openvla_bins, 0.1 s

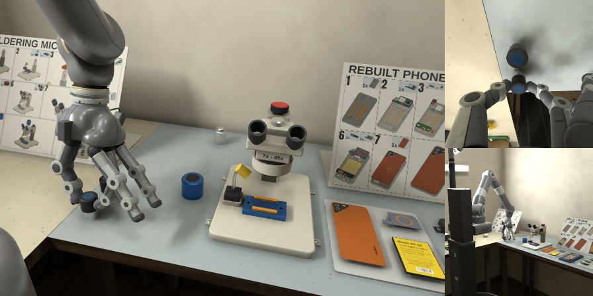R -250 91 560, -13 96 26, 95 20 -25, 27, tips 0 -26 176, 30 121 160, 0 24 178, -30 122 159. Base. Camera 407, 5 -88 -47

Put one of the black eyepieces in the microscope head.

128 127 128 128 128 128 19 128 128 128 128 126 129 128 127 128 128 126 129 128 128 128
